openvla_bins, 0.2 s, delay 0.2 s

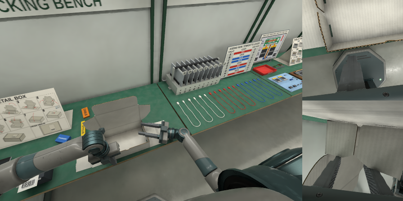R -60 177 778, -98 -13 13, -18 70 -69, 55. L -197 331 661, 9 67 74, 93 -31 17, 0. Base. Camera 772, 0 -70 -72

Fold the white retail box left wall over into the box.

128 128 128 128 128 128 112 94 129 129 127 125 131 0 128 128 128
